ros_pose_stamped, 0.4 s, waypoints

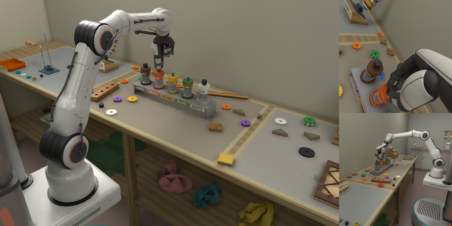R 730 251 987, 0 0 -100, 74 68 0, 12, tips 21 49 176, 35 82 178, 9 83 177, -14 61 79, -32 60 72. Base. Camera -250 -747 1518, 63 59 -50, 69 -73 1
pose: {position: {x: 0.7298, y: 0.2510, z: 0.9871}, orientation: {x: -0.402, y: -0.916, z: 0.000, w: 0.000}}
gripper: {position: 0.0122}
thumb: {thumb_x: 0.0212, thumb_y: 0.0489, thumb_z: 0.1761}
index: {index_x: 0.0351, index_y: 0.0821, index_z: 0.1785}
middle: {middle_x: 0.0088, middle_y: 0.0826, middle_z: 0.1773}
ring: {ring_x: -0.0143, ring_y: 0.0612, ring_z: 0.0791}
little: {little_x: -0.0316, little_y: 0.0596, little_z: 0.0719}
base: {forward: 0.0000, left: 0.0000, turn_left: 0.000}

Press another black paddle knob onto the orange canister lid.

pose: {position: {x: 0.7297, y: 0.2511, z: 0.9785}, orientation: {x: -0.404, y: -0.915, z: 0.000, w: -0.001}}
gripper: {position: 0.0001}
thumb: {thumb_x: 0.0258, thumb_y: 0.0804, thumb_z: 0.1641}
index: {index_x: 0.0306, index_y: 0.0651, index_z: 0.1719}
middle: {middle_x: 0.0081, middle_y: 0.0683, middle_z: 0.1707}
ring: {ring_x: -0.0146, ring_y: 0.0617, ring_z: 0.0795}
little: {little_x: -0.0310, little_y: 0.0596, little_z: 0.0719}
base: {forward: 0.0000, left: 0.0001, turn_left: 0.000}
